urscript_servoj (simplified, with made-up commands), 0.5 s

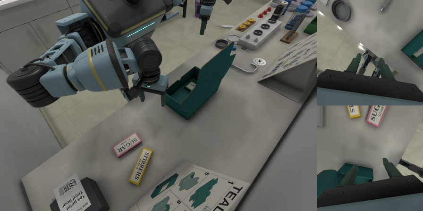R joints 141 48 -92 112 -77 95 -53, 485 -216 129, 0 0 -100, -89 -46 0, 73. L joints 153 65 -91 134 -64 100 -84, 360 267 172, 0 1 -100, 43 -90 -1, 51. Torso joints 265. Base. Camera 773 -435 595, -45 38 -81, 70 71 -5
right: servoj([2.4625, 0.8299, -1.6089, 1.9466, -1.3485, 1.6559, -0.9315])
right: rq_move(87)
left: servoj([2.6750, 1.1359, -1.5840, 2.3370, -1.1255, 1.7375, -1.4586])
left: rq_move(138)
set_torso([0.265])
set_base([0.000, 0.000, 0.0000])

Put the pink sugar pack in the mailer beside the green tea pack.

right: servoj([2.4583, 1.0938, -1.6751, 1.8572, -1.4194, 1.6686, -0.7272])
right: rq_move(76)
left: servoj([2.6720, 1.1363, -1.5864, 2.3380, -1.1291, 1.7359, -1.4590])
set_torso([0.266])
set_base([0.000, 0.000, -0.0004])
